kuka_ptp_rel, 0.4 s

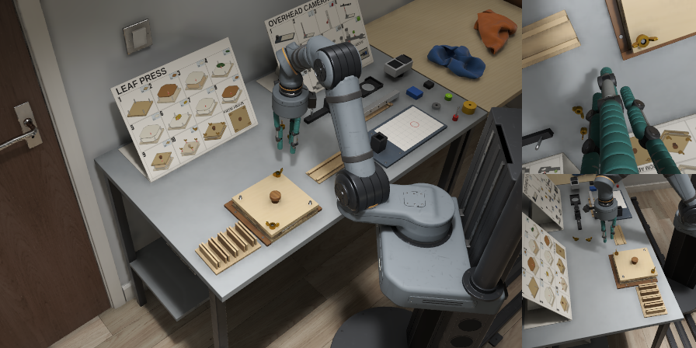R joints 2 57 27 100 -17 62 125, 402 -322 902, -1 0 -100, 36 93 0, 31. Torso joints 691. Base. Camera 376 953 2057, 6 -70 -71, -100 -9 1

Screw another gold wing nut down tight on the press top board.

PTP_REL {A1 10.83, A2 -6.40, A3 10.45, A4 -15.62, A5 -1.84, A6 6.17, A7 -1.33}
